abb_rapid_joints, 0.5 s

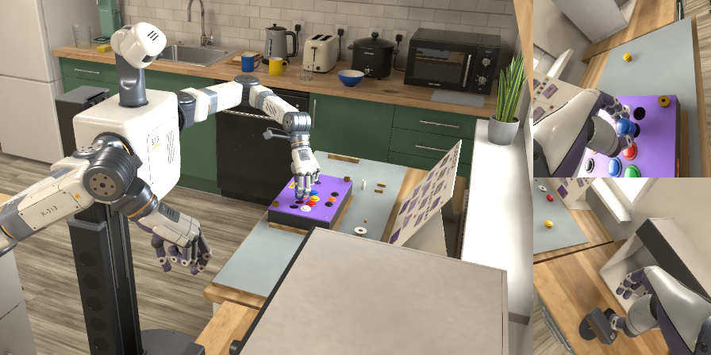R joints 98 95 -66 105 103 -84 -8, 420 -480 318, 0 0 -100, 94 35 0, 35, tips 15 22 124, 23 72 126, 6 72 125, -10 41 66, -21 39 60. L joints 81 75 -86 118 96 -51 -17, 470 247 113, 1 0 -100, -55 84 0, 22, tips 16 -28 124, 24 -65 125, 6 -65 125, -10 -42 56, -22 -42 51. Torso joints 701. Camera 796 -1181 897, -26 85 -45, 95 31 2
T_ROB_R: MoveAbsJ [97.9,95.4,-66.4,105.0,103.3,-83.9,-7.7], vmax, fine, tool0;
T_ROB_R: g_MoveTo 34.8;
T_ROB_R: Set_thumb [15.2,22.0,124.0];
T_ROB_R: Set_index [23.3,71.8,125.6];
T_ROB_R: Set_middle [5.8,71.8,125.1];
T_ROB_R: Set_ring [-9.6,40.7,65.6];
T_ROB_R: Set_little [-21.4,38.7,59.6];
T_ROB_L: MoveAbsJ [80.8,74.6,-85.7,118.0,95.6,-51.1,-17.2], vmax, fine, tool0;
T_ROB_L: g_MoveTo 22.0;
T_ROB_L: Set_thumb [15.6,-27.8,123.9];
T_ROB_L: Set_index [24.0,-64.8,124.9];
T_ROB_L: Set_middle [6.2,-64.7,125.0];
T_ROB_L: Set_ring [-10.4,-41.9,56.2];
T_ROB_L: Set_little [-21.9,-41.9,51.0];
Set_torso [701.4];

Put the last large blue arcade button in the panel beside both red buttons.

T_ROB_R: g_MoveTo 35.2;
T_ROB_R: Set_thumb [15.8,21.2,124.8];
T_ROB_R: Set_index [23.6,72.6,125.6];
T_ROB_R: Set_middle [5.8,72.2,125.1];
T_ROB_R: Set_ring [-9.7,40.8,65.2];
T_ROB_R: Set_little [-21.3,38.6,59.7];
T_ROB_L: MoveAbsJ [78.8,74.2,-86.6,117.6,94.0,-49.1,-17.5], vmax, fine, tool0;
T_ROB_L: g_MoveTo 7.3;
T_ROB_L: Set_thumb [16.5,-45.2,118.4];
T_ROB_L: Set_index [22.6,-55.8,122.3];
T_ROB_L: Set_middle [5.9,-54.6,121.3];
T_ROB_L: Set_ring [-10.6,-42.2,56.1];
T_ROB_L: Set_little [-21.5,-41.9,50.9];
